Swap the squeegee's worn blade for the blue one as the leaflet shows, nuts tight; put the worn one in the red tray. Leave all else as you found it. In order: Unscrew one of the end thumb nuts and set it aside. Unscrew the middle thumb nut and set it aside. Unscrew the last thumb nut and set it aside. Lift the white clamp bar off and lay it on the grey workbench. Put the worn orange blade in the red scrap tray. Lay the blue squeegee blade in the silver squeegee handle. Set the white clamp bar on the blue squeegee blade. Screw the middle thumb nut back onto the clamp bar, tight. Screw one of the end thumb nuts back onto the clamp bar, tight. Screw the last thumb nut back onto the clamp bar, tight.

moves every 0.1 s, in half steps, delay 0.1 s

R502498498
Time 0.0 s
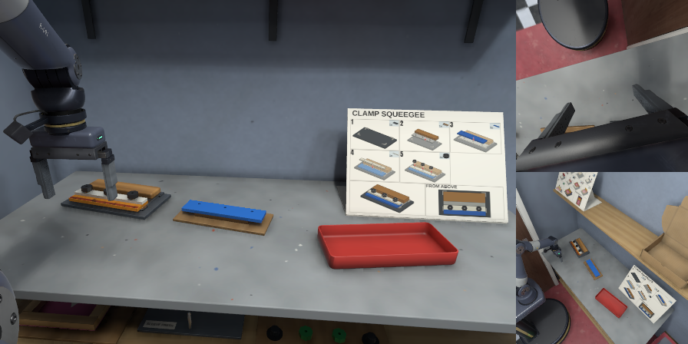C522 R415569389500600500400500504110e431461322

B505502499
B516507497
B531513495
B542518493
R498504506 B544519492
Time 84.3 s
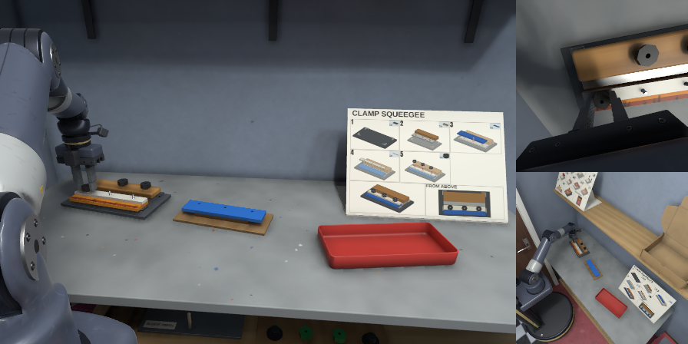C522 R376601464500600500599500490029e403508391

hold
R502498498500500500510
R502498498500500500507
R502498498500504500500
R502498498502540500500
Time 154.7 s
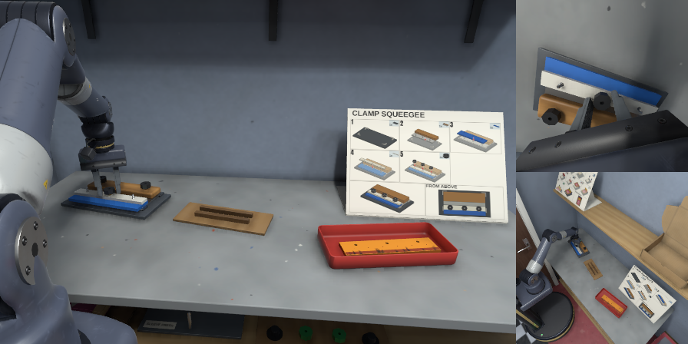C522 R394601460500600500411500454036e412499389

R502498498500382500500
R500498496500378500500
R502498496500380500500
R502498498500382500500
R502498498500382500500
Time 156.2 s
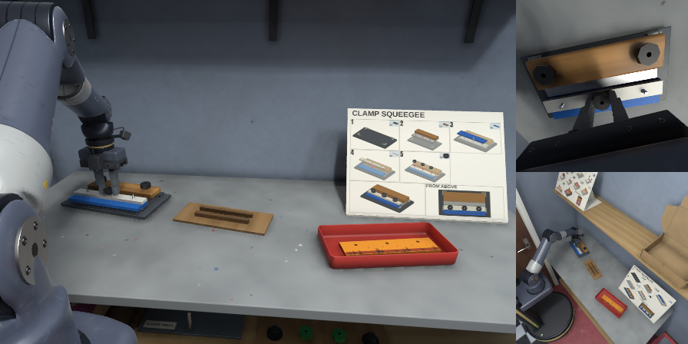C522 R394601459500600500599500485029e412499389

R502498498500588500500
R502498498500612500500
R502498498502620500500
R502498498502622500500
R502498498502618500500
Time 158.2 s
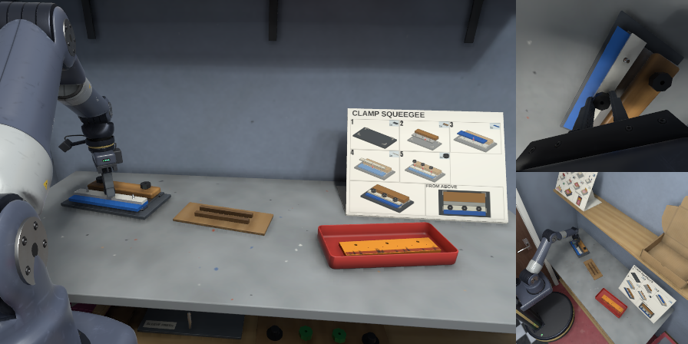C522 R394602459500600500457500590029e412499389

R502498498502620500500
R502498498500618498500
R502498498500618498500
R502498498502592500500
R502498498502556500500
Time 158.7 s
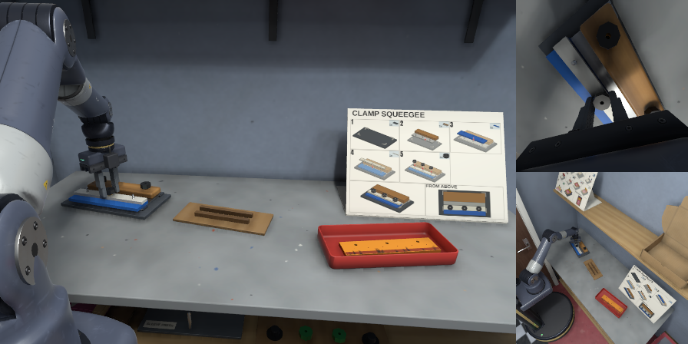C522 R394602459500600499562500578029e412499389

R502498498500528500500
hold
hold
R502498498500500498510
R502498498500500498507
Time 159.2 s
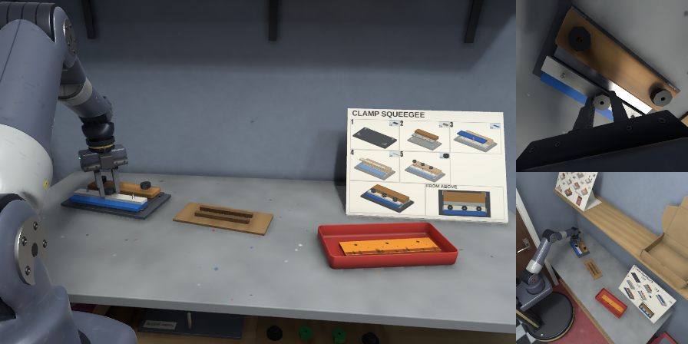C522 R394602459500600500581500559029e412499389

R502498498500500500500
hold
R500498498500496500500
R500498498500460500500
R500498498500412500500
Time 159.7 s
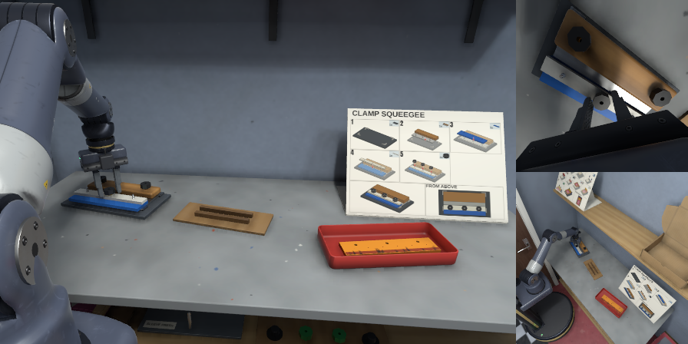C522 R394602460500600500580500560036e412499389

R502498498500388500500
R502498498500380502500
R502498498500380502500
R502498498500382500500
R500498498500382500500
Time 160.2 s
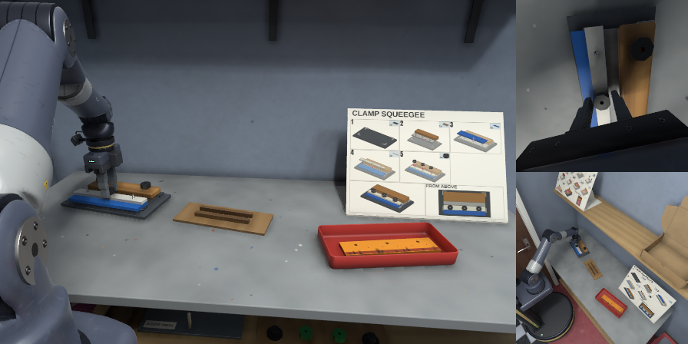C522 R394602460500600500495500600036e412499389

R500498498500380500500
R502498498500378500500
R502498498500380500500
R502498498500380500500
R502498498498380500500
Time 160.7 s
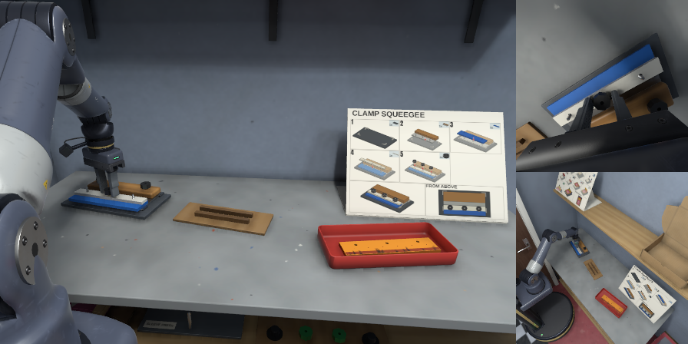C522 R394602460500600500408500540036e412499389

R502498498498380500500
R500498498500380500500
R500498496500380500500
R500498498500380500500
R502498498500380500500
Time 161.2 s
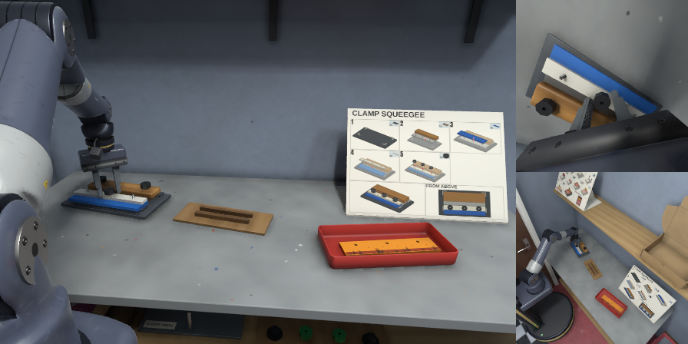C522 R394602459500600500424500435036e412499389

R502498498500380500500
R502498498500382500500
R502498498498380500500
R502498498498380500500
R502498498500380500500
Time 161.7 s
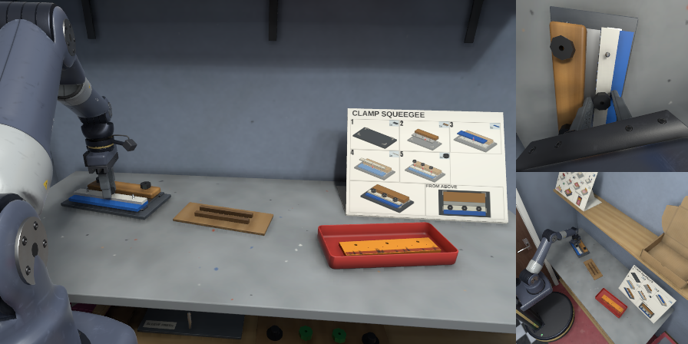C522 R394602459500600500525500403036e412499389

R500498498500378502500
R500498498500382502500
R502498498500408500500
R502498498500442500489
R500498498500472500500
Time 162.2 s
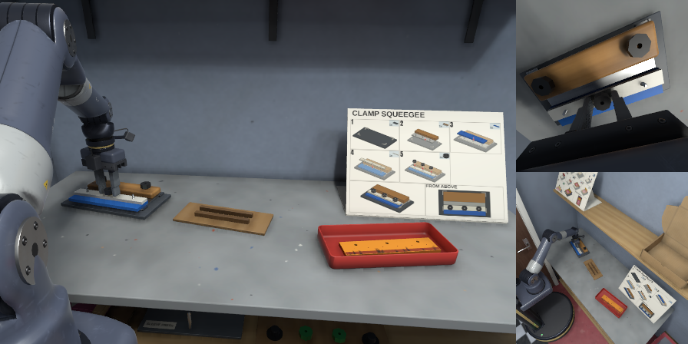C522 R394602460500600500596500472036e412499389

hold
hold
R502498498500504500500
R502500498502540500496
R502500498502586500500
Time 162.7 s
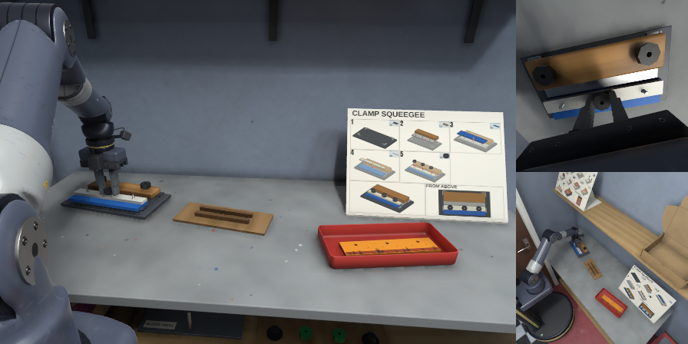C522 R394602460500600499599500484029e412499389

R502500498500614500500
R502500498500618500500
R502500498500620500500
R502500498500620500500
R502500498500620500500
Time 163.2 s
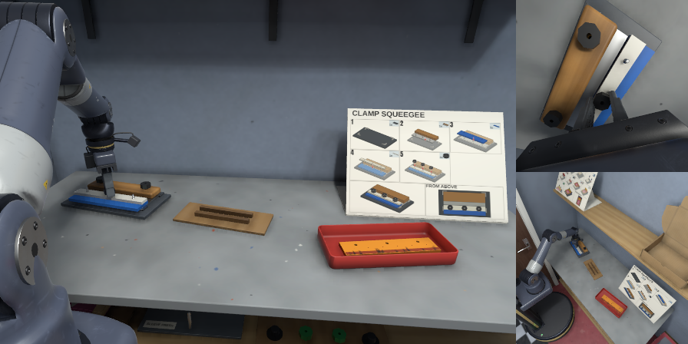C522 R394602460500600500542500409029e412499389

R502500498500620500500
R502500498500620500500
R502500498500620498500
R502500498500618498500
R502500498502618500500
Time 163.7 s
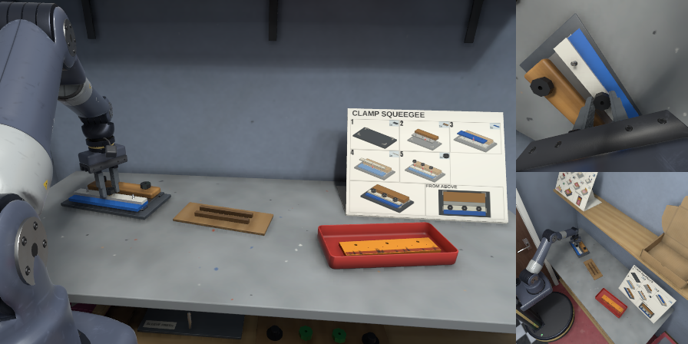C522 R394602459500600500436500423029e412499389

R502500498502618500500
R502500498502622500500
R502500498500620500500
R502500498500622500500
R502500498500620500500
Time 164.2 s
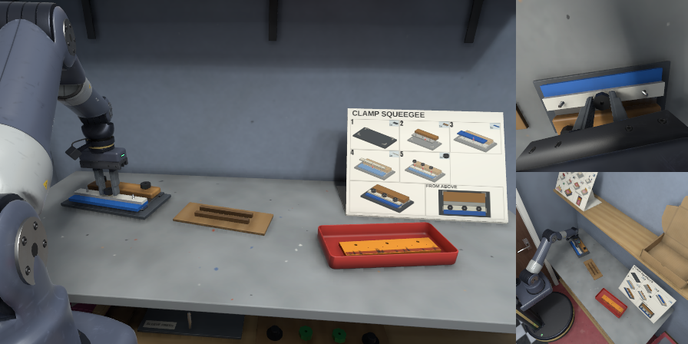C522 R394602459500600500403500522029e412499389

R502500498500618500500
R502500498500622498500
R502500498500622498500
R502500498500620498500
R502500498500620500500
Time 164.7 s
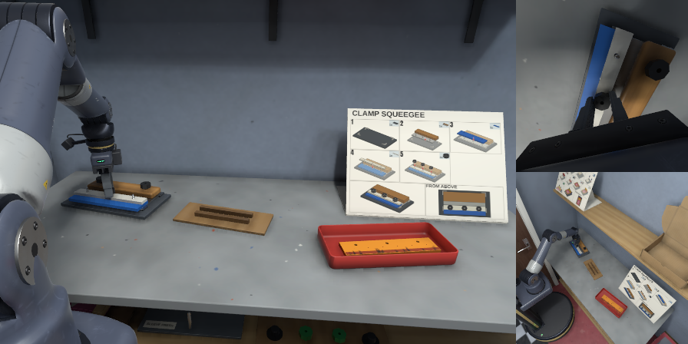C522 R394602459500600500477500597029e412499389

R502498498502622500500
R502498498502616500500
R502498498500592500500
R502498498500558498500
R502498498500530498500
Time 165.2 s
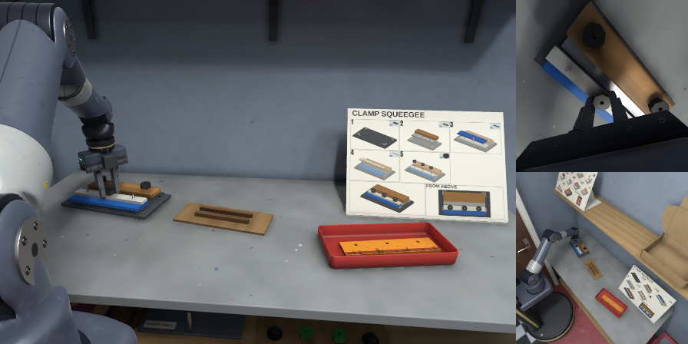C522 R394602460500600500572500569029e412499389

hold
hold
R502498498502500500510
R502498498502500500507
hold
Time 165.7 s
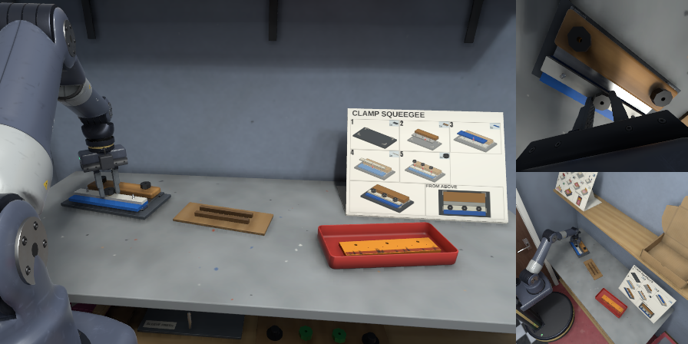C522 R394602460500600500581500559034e412499389

hold
R500498498500496500500
R500498498500462500500
R502498498500418500500
R502498498500392500500
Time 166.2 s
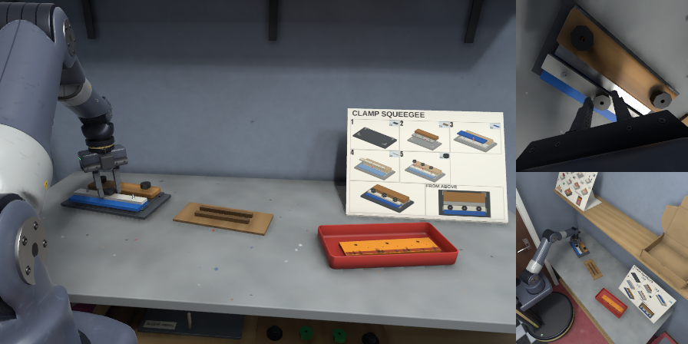C522 R394602460500600500574500567036e412499389

R502498498500388500500
R502498498500386500500
R502498498500386500500
R500498498498386500500
R500498498498388500500
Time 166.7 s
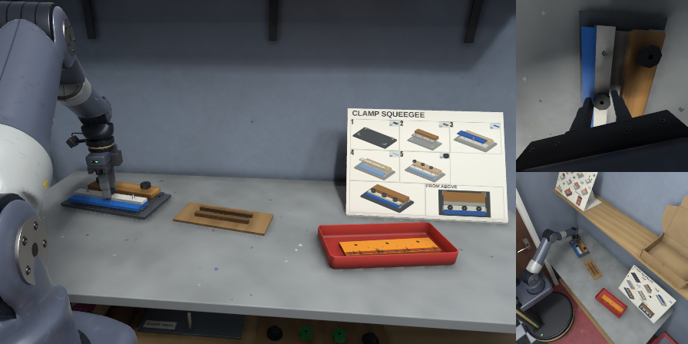C522 R394602460500600500480500598036e412499389

R502500498500386500500
R502498498500386502500
R502498498500388500500
R502498498500386500500
R500498496498388500500
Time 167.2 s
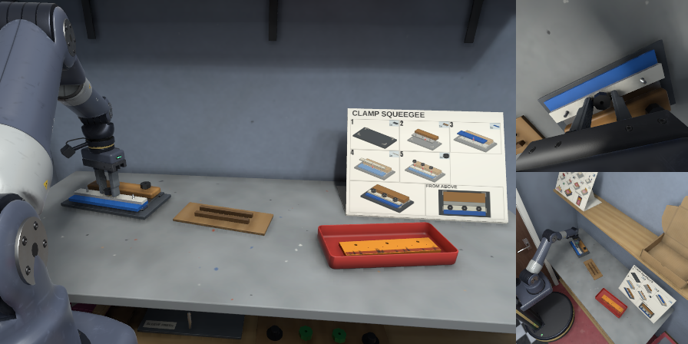C522 R394602460500600500405500531036e412499389

R502498498498388500500
R500498498500386500500
R502498498500388500500
R502498498500388500500
R502498498500390500500
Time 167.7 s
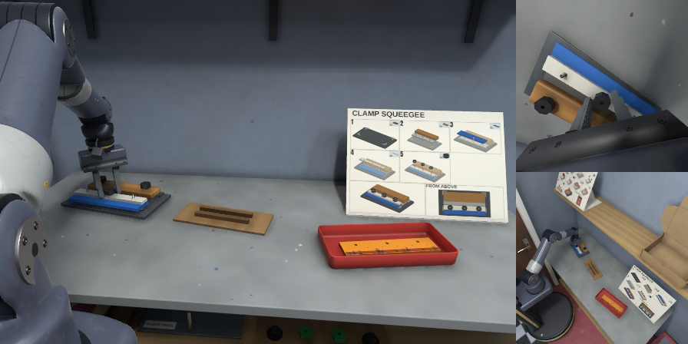C522 R394602459500600500427500432036e412499389

R500498498500414500500
R500498498500446500485
R502498498500474500500
R502498498500492500500
hold
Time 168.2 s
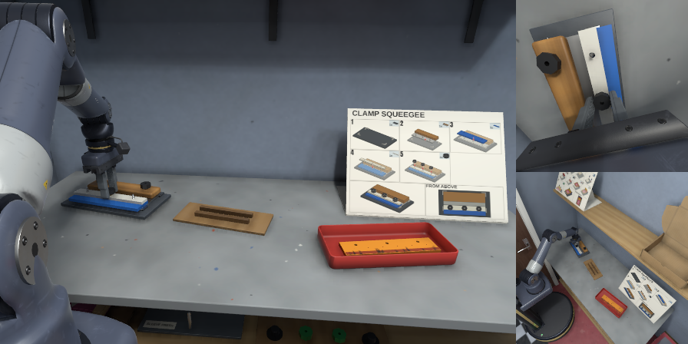C522 R394602460500600500484500401030e412499389

R502498498500504500500
R502498498500538500500
R502498498500582500500
R502498498500608500500
R502498498500614500500
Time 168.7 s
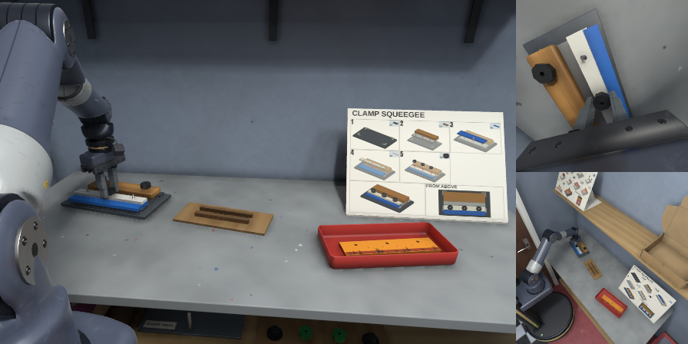C522 R394602460500600500457500410029e412499389

R502498498502614500500
R502498498502614500500
R502498498502616500500
R502498498500614500500
R502498498500614500500
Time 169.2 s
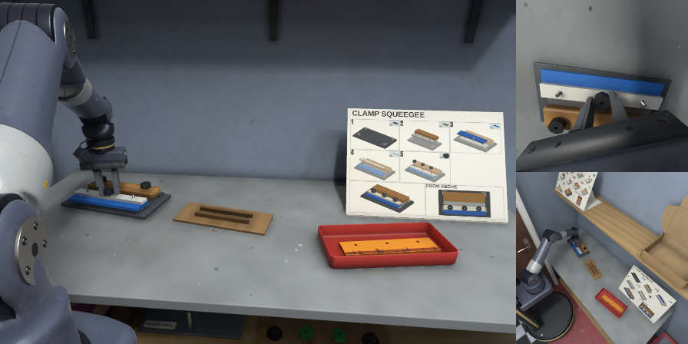C522 R394602460500600500400500495029e412499389

R502498498500612498500
R502498498500614498500
R502498498500614498500
R502498498500612498500
R500498498500612498500
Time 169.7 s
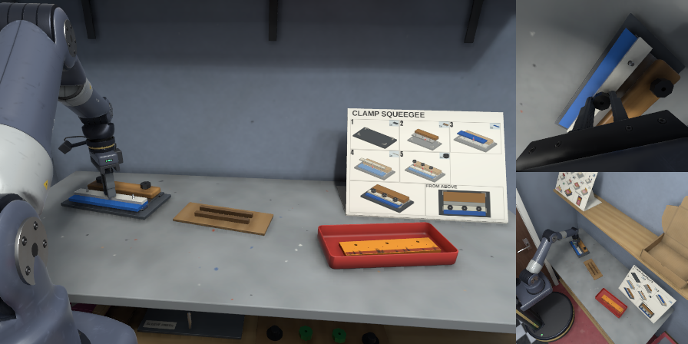C522 R394602460500600500447500585029e412499389

R500498498500600500500
R500498498500584500500
R502498498500570500500
R502498498500560500500
R502498498500546500500
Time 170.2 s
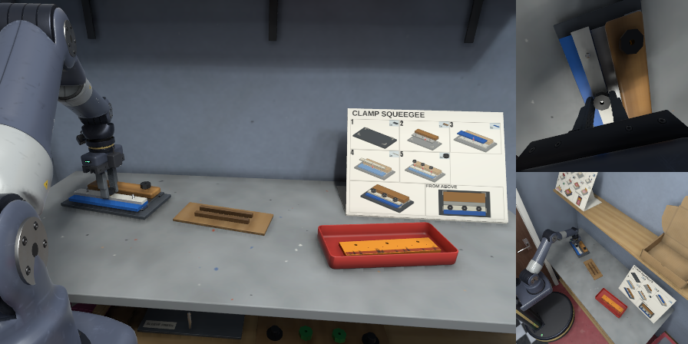C522 R394602459500600500530500596029e412499389

R502498498500534500500
R502498498500526500500
R502498498500518500500
R502498498500512500500
hold
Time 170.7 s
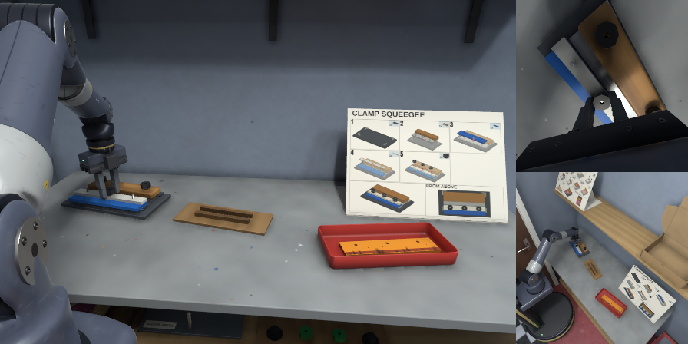C522 R394602459500600500556500583029e412499389

hold
R502498498500502500510
R502498498500500500508
hold
hold
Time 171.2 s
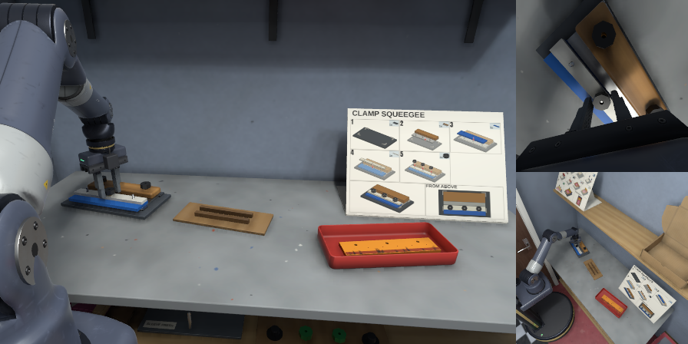C522 R394602460500600500558500582037e412499389

R500496498
R500484498
R502466498502498498505
R510460500502476498500
R520468507500444500500
R530482511500420500500
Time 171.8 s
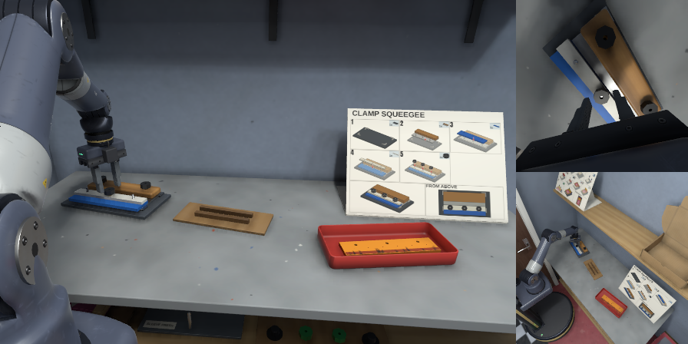C522 R394597460501600500551499586042e412496388

R534492512500404500500
R535496514500398500500
R537498514500396502500
R537498514500394500500
R535498512500396500500
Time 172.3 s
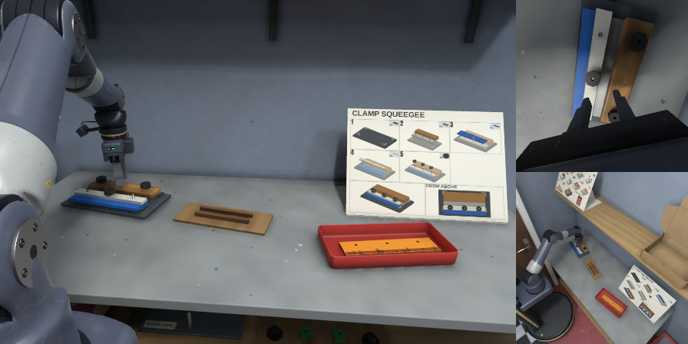C522 R403595464500600501468499595042e417497389

R535498512498396500500
R537498514498396500500
R533498514500402500500
R532500509500410500500
R524500507500430500500
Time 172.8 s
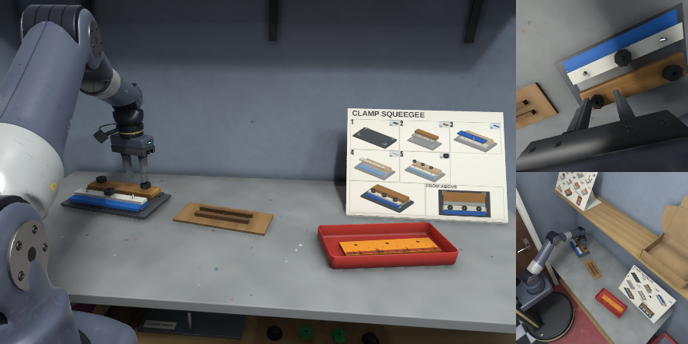C522 R412594468500600500404500528042e422500391

R516498505500454500500
R508496502500476500500
R504498500500490500500
hold
hold
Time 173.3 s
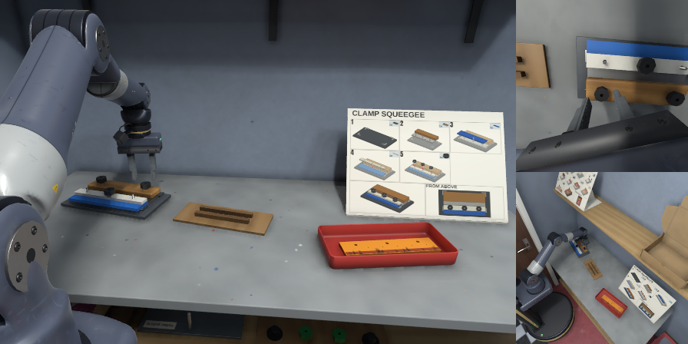C522 R416594469500600500401500489042e424501392

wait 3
R500498496
hold
R500498498
hold
hold
R502514498
